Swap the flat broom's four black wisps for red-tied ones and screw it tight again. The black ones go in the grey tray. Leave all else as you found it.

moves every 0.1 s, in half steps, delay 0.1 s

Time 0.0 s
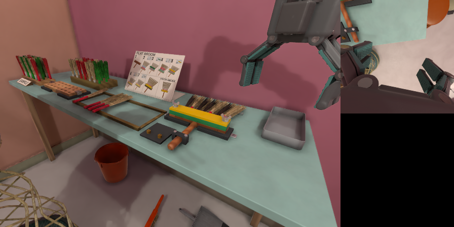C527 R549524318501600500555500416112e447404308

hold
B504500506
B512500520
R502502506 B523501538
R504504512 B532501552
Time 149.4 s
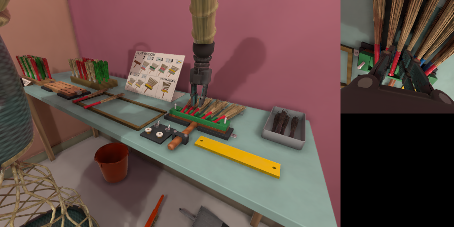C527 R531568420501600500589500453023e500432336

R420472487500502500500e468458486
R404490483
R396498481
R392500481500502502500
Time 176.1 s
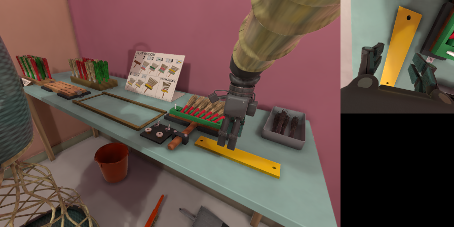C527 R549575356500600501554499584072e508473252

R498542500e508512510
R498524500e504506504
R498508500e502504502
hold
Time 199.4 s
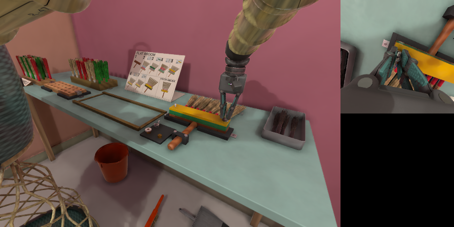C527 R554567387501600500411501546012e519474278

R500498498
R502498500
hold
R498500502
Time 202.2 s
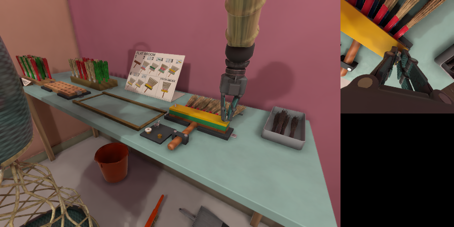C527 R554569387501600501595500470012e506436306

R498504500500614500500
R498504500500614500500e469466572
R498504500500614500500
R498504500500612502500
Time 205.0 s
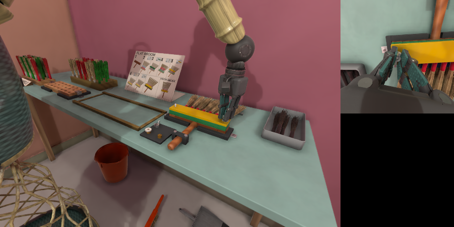C527 R554569387501600501440500580012e472424377

R500500500500500500500
hold
hold
hold
R500500500500500500538
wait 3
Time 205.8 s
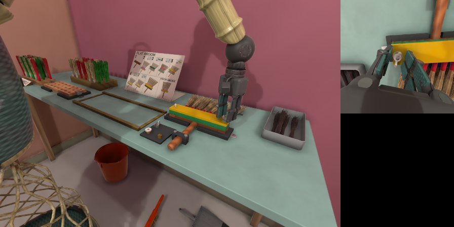C527 R555569386501600501440500580046e472425377

R498498500500490500500
R498500500500452500500
R498504500498412500500
R500504500500392500500
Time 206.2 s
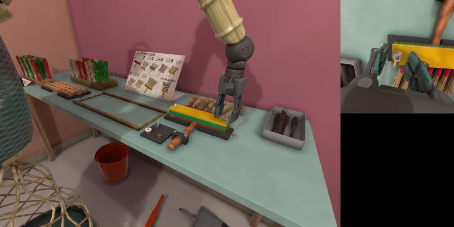C527 R554569387501600501423500563050e473424374

R500500502500388500500e543486419
R500498502500388500500
R500498500500388500500
R498498500500388500500
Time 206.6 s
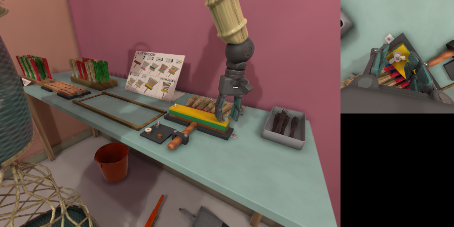C527 R554570387501600500401501485050e481421359

R498498500500388500500e539502421
R498500500500388500500
R500498500500388500500
R500498500500388500500e539518421
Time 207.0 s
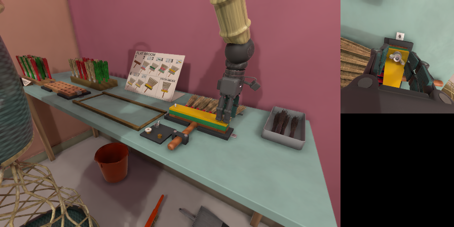C527 R554570387501600501446501416050e489421342

R498498500500390500500
R498500500500390500500
R500500502500388500500e539532425
R500498502498388500500
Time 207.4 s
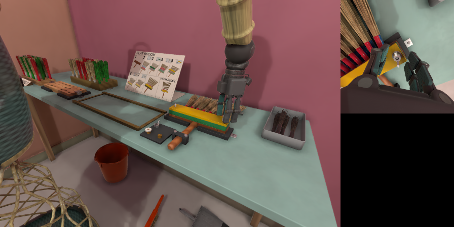C527 R554569387501600501526500403050e496425326

R500498500500388500500e535538428
R498498500500388500500
R498500500500388500500e533546432
R498500500500390500500
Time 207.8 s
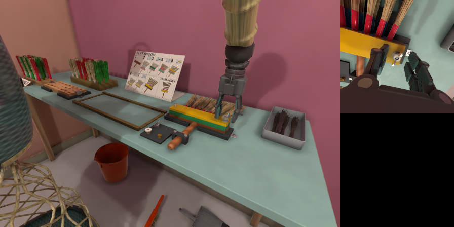C527 R554569387501600500589499455050e503433311

R500500500500390500500
R498498500500388500500e525546450
R498498502500388500500
R498500500500388500500e521548458
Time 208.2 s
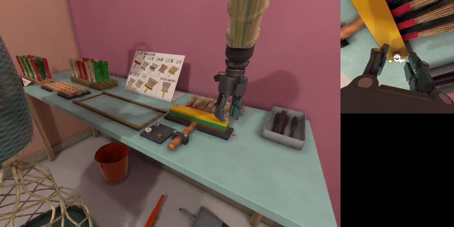C527 R554569387501600501593499536050e509443299

R500500500500388500500
R498498500500390500500
R498498502500392500500e514538472
R498498502500394500500
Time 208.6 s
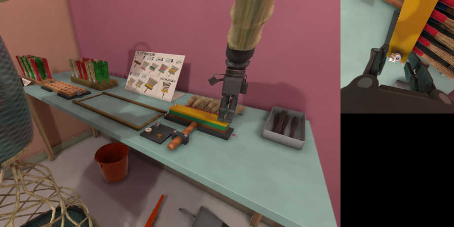C527 R554569387501600501537499593050e513451290

R500500500500394500500e512536476
R500498500500392500500
R498498500500394500500
R498498500500426500500e506520488
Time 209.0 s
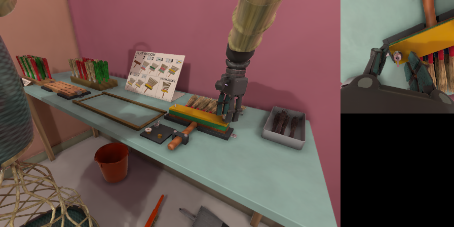C527 R555569387501600501459500591050e515459285

R498500502500468500500
hold
hold
R498498500
hold
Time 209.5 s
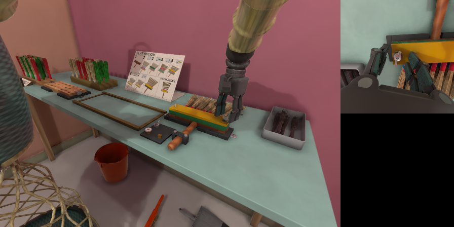C527 R555569387500600501439500579050e516461284

R498498500500500500460
R498500500500500500460
R498500500500500500460
R500498500500500500466
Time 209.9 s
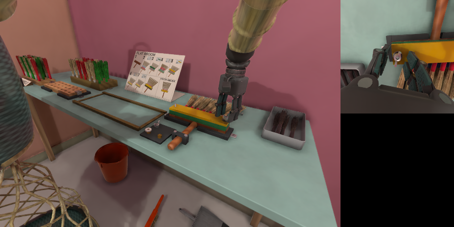C527 R554569387500600501439500579034e516461284

R500498500
hold
hold
hold
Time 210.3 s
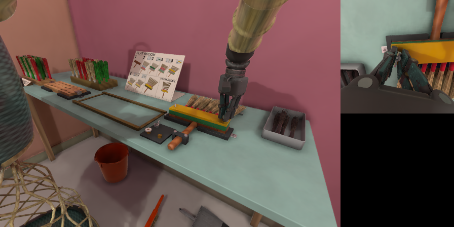C527 R554569387500600501439500579012e516462284

R500498500500512500500
R500498500500552500500
R500498500500588500500e494478514
R500498500500604500500
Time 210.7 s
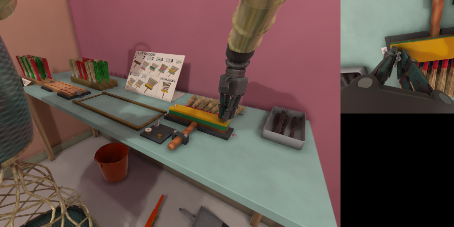C527 R554569387500600501452499588012e515460285

R500498500500608500500e490470520
R500498500500610500500
R500498500498610500500e488466526
R500498500498610500500
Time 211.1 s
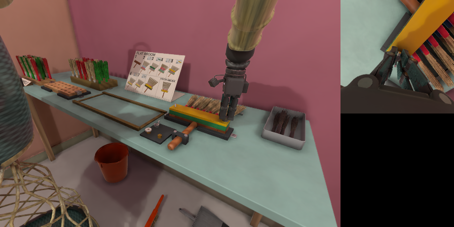C527 R554569387500600501529499596012e513454289

R500498500500610500500e484460534
R500498500498612500500e483458538
R500498500498612500500
R500498500498614500500e477454548
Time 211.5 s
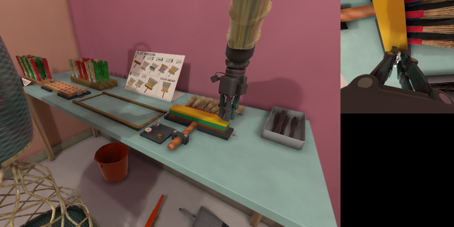C527 R554569387500600501590499544012e511446295

R500498500498616500500
R500498500498614500500
R500498500498614500500e471454562
R500498500498614500500
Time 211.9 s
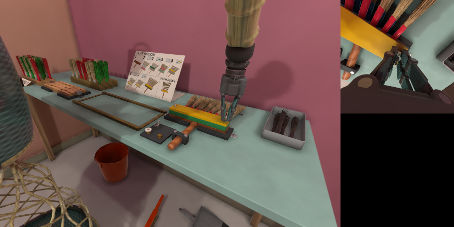C527 R554569387500600501592500462012e505436307

R500498500498614500500
R498498500498614500500e463462575
R498498500498616500500
R498498500498616500500
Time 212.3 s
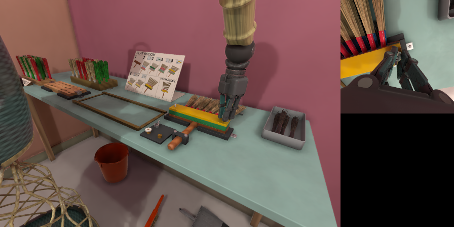C527 R554569387501600501532501405012e499427321

R498498500498614500500e463476579
R498498500498614500500
R498498500498614500500
R498498500498614500500
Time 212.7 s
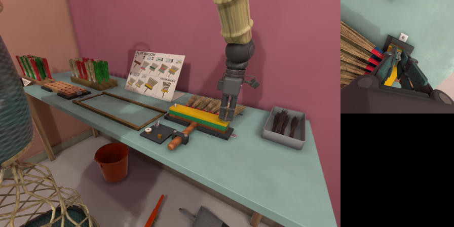C527 R554569387501600501449501414012e491422337

R498498500498614500500e463494577
R498498500498614500500
R500498500500614500500
R498498500498614500500
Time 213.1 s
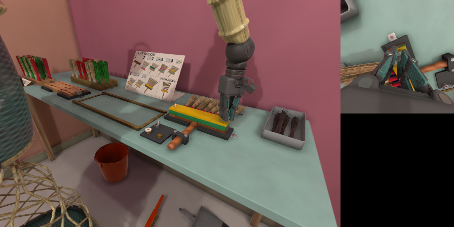C527 R554569387501600501402501482012e483420353

R498498500498614500500
R500498500498614500500e461516577
R500498500498612500500
R500498500500612500500
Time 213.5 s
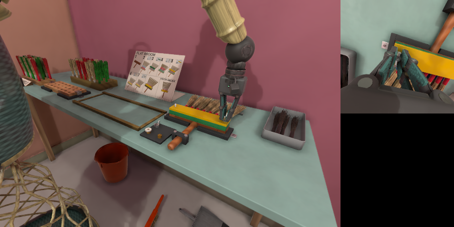C527 R554569387501600501422500562012e475423370

R500498500498612500500
R500498502498580500500
R500498502498536500500
hold
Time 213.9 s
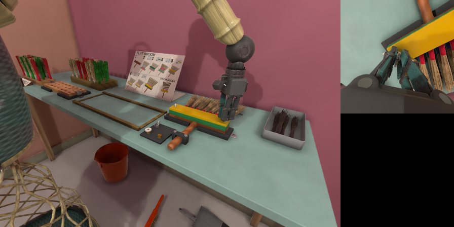C527 R554569387501600501485499599012e468428385

hold
R500498500500498500538
hold
hold
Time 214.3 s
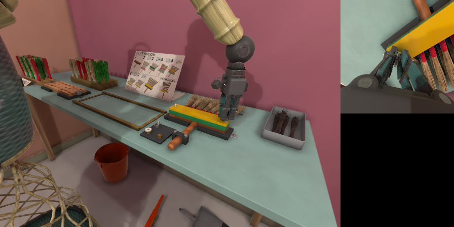C527 R554569387501600501490499599017e467428386

R498500500
R498500500498496500500
R498500500498466500500
R498500500500422500500
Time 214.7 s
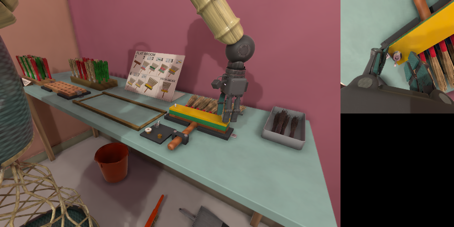C527 R554569387501600500488500599050e467429386

R500498498500396500500e539468423
R500498498500388500500
R500498500500388500500
R500498502500388500500
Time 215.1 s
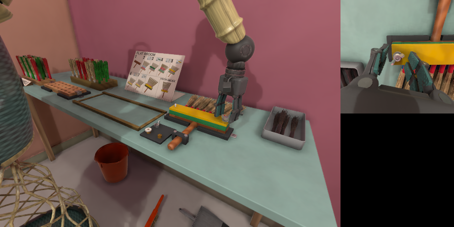C527 R554569386501600500428501569050e474423373

R500498500500388500500
R500500498500388502500e541492419
R498500500500388502500
R500498500502388500500
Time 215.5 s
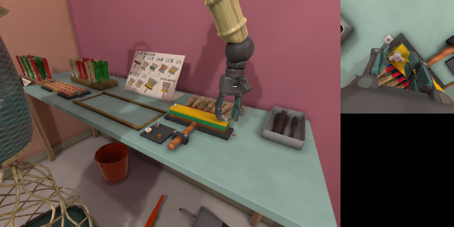C527 R554569387501600500400501492050e482421357

R500498500500390500500
R498500500500390500500e539510421
R498500500500388500500
R500500498500388500500
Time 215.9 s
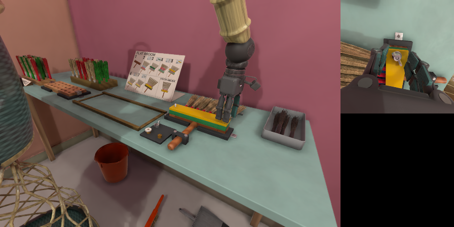C527 R554569387501600500439501421050e489421341

R500500500500388500500e539524423
R498498502500390500500
R498498500500390500500
R500500500500388500500e537538425
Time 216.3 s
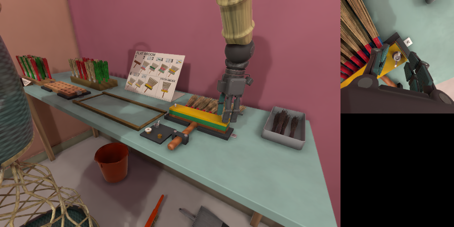C527 R554569387501600500518500402050e497426324

R500500500500388500500
R500500500500388500500
R498500500500388500500e531546438
R496500502500388500500
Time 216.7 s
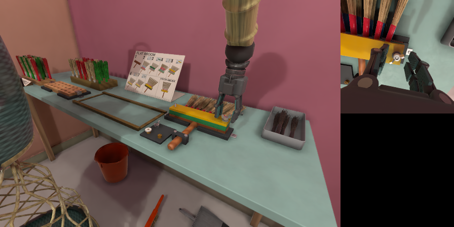C527 R555569387501600501585500448050e504434309

R498500500500388500500e527548446
R500500500500390500500
R500500500500390500500e523546456
R498498502500388500500
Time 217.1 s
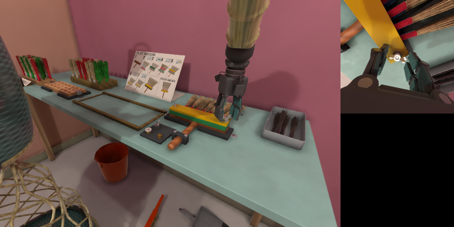C527 R554569387501600501596499528050e510444297

R498498500500388500500e518542466
R498500500500392500500
R498500500500394500500e514538472
R498500502500394500500
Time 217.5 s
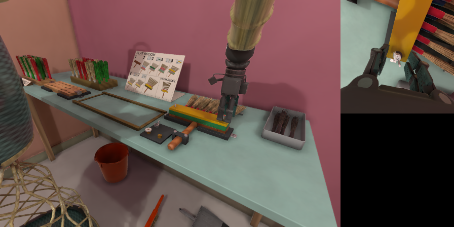C527 R554569387500600501545499589050e513453290

R498500500500416500500
R498498500500458500500
hold
hold
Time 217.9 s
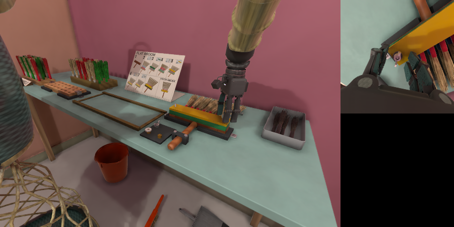C527 R554569387500600501488500599050e515457286

hold
R500500502500502500460
R500498502500500500460
R498498500500500500460
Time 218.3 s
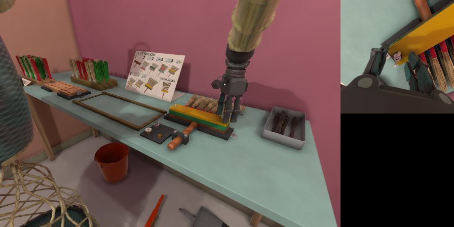C527 R554569387500600501489499599047e515457286

R498498500500500500462
hold
hold
R498500500500524498500e498498500
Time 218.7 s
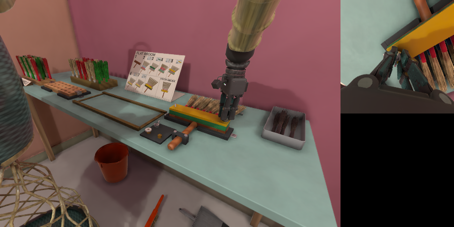C527 R554569387500600501488499599012e515457286

R498500500500566498500
R498500500500596500500
R498500500500606500500e490468524
R498500500500608500500
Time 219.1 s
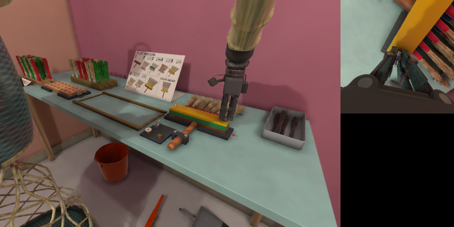C527 R554569387501600501539499592012e514454289

R500500500500610500500e486464530
R500500500500612500500
R498500500500612500500
R498500500500612500500e479458544
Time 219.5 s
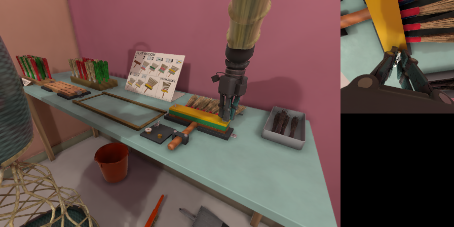C527 R554569387501600501594499534012e511446295

R498500500500614500500
R498500500500614500500e475458552
R498500500498612500500
R498500500498612500500
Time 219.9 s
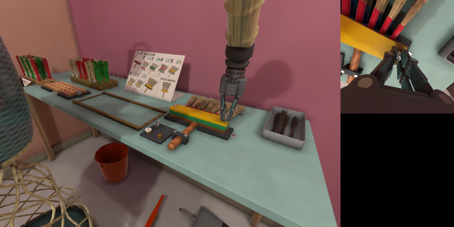C527 R554569387501600501588500453012e506437305

R498500500500612500500e469460566
R498500500498612500500
R498500500498612500500e467468572
R498500500498612500500
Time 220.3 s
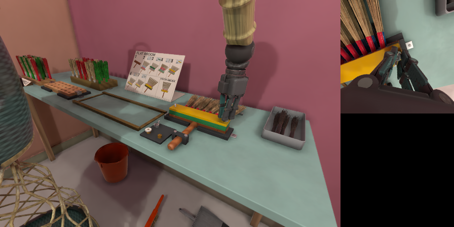C527 R554569387501600501524501403012e499428320

R498500500500612500500
R498500500500612500500
R498500500498612500500e463484579
R498500500498612502500
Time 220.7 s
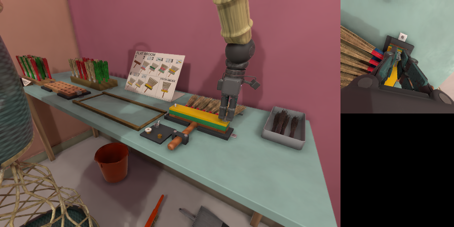C527 R554569387501600501444501417012e492422335

R498500500498612502500
R498500500498612500500
R498500500498612500500e461500581
R498500502498600500500
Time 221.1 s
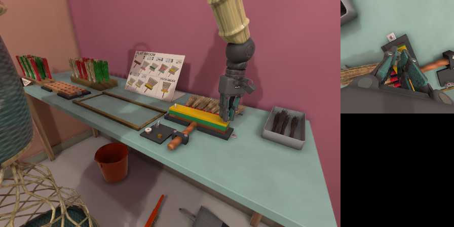C527 R554569387501600501401501486012e484420351

R498500500498570500500
R498500500498544500500
R498500500498534500500
R498500500498532500500
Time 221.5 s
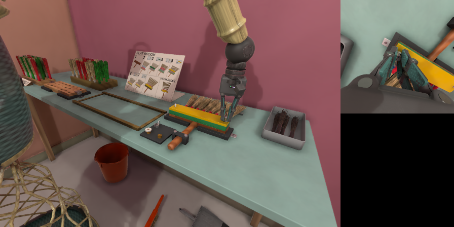C527 R554569387501600501406501535012e479421363

R498500502500532500500
R498500502500534500500
R498500500500534500500e490506520
R498500502500530500500
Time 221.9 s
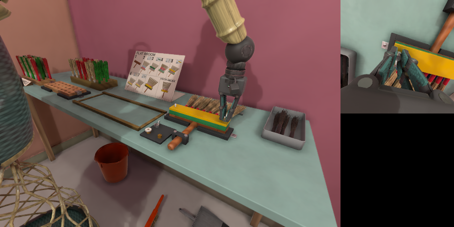C527 R554569387501600501417501556012e476422368

R498500502500522500500
R498500502500516500500
R498498500500512500500
R498500500500496500500
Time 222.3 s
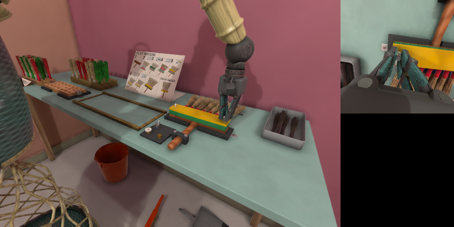C527 R554569387501600501426501568012e475423371

hold
hold
hold
hold
R498500502500496500538
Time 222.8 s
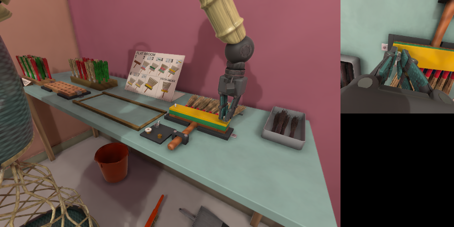C527 R554569387501600501425501566012e475423371

hold
R500498500
R500498500500500500500
hold
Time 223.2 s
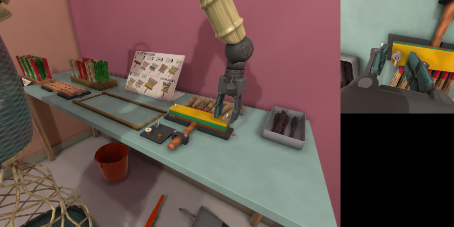C527 R554569387501600501424501565050e475423371

R500500500
hold
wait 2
R498492500
R498484500
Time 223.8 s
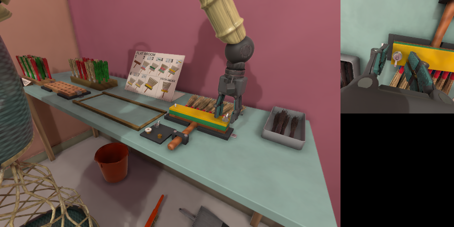C527 R554569387501600501424501565050e475423371

R498474500500498500500
R494468500500494502486
R478470498500474502500
R458478495498450500500
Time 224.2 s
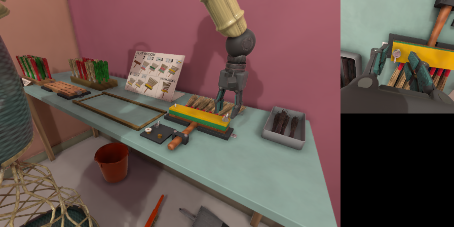C527 R553564387501600501422500562045e472420370

R434488493500422500500e489456442
R414498493500400500500e495456424
R408502491500390500500e497460420
R406504491500388500500e499466424
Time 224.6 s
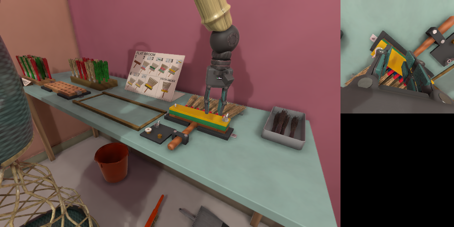C527 R538562385501600500400501504036e470411358

R406504491500386502500e501472428
R406506491498386502500e503480434
R408510491498388502500
R408512491500388502500
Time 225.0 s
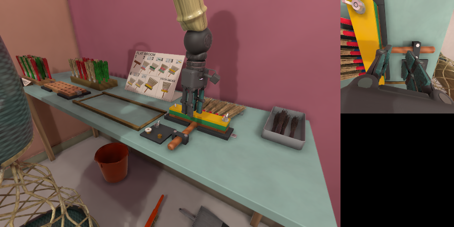C527 R518563384501600500431501428036e469405343

R408516489500388502500
R408516489500388500500e511498458
R408518489500388500500
R410518489500390502500
